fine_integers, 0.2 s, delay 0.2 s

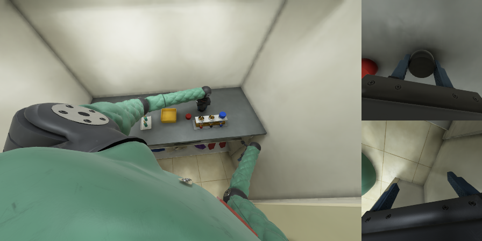R 732 -233 577, 0 0 -100, 95 -30 0, 110. L 809 277 829, 0 0 -100, 65 -76 0, 51. Base. Head 34 55. Camera 124 43 1678, 46 31 -83, 56 -83 0
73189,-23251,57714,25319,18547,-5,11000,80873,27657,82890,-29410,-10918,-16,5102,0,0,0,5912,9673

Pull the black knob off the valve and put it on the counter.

73209,-23261,57704,25318,18545,-6,11000,80841,27681,81342,-29402,-10928,-29,4112,1,-2,0,5905,9670
